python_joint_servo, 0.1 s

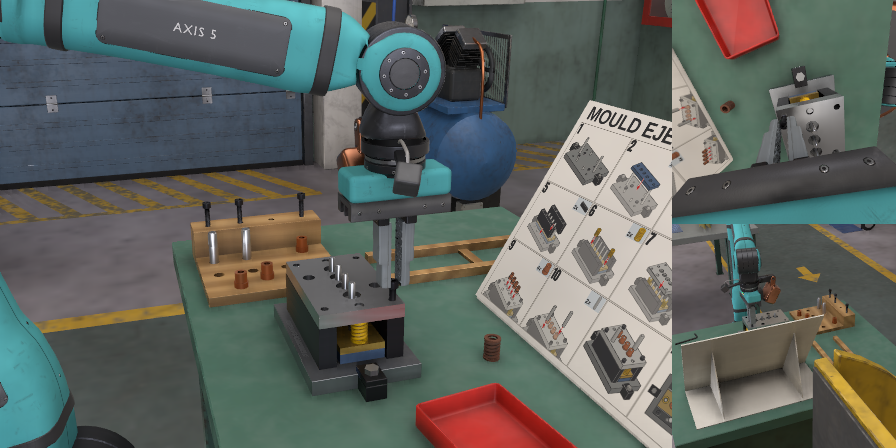R joints 10 -22 124 0 78 -101, 426 -66 115, 0 0 -100, -100 -1 0, 11. Camera 171 -744 431, 26 91 -34, 96 -27 -1
arm.servo_j([0.180, -0.376, 2.158, 0.002, 1.354, -1.766])
arm.gripper.move(0.011)

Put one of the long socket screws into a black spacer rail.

arm.servo_j([0.180, -0.375, 2.170, 0.002, 1.340, -1.766])
arm.gripper.move(0.000)
